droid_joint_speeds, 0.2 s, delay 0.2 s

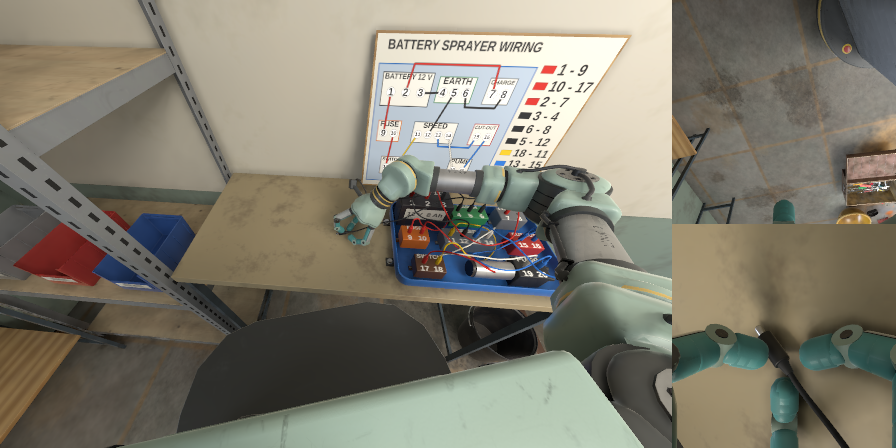R joints 76 45 -91 104 -103 63 -48, 488 -110 7, 5 52 -85, -8 -85 -53, 22, tips 0 -19 133, 17 10 132, -16 10 133. L joints 167 79 -116 129 -121 165 -107, 220 383 326, 0 0 -100, 0 -100 0, 142, tips 0 82 147, 71 -41 147, -71 -41 147. Torso joints 350. Base. Head -10 50. Camera 100 -12 530, 63 -11 -77, -17 -99 0

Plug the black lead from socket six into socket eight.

[0.00, 0.00, 0.00, 0.00, 0.00, 0.00, 0.00, 0.92, 0.000, -0.007, 0.000, -0.007, -0.004, 0.000, 0.008, -0.007, 0.000, 0.00, 0.00, 0.00, 0.00, 0.00, 0.00, 0.00, 0.00, 0.000, 0.000, 0.000, 0.000, 0.000, 0.000, 0.000, 0.000, 0.000, 0.000, 0.000, 0.000, 0.00, 0.00, 0.00]
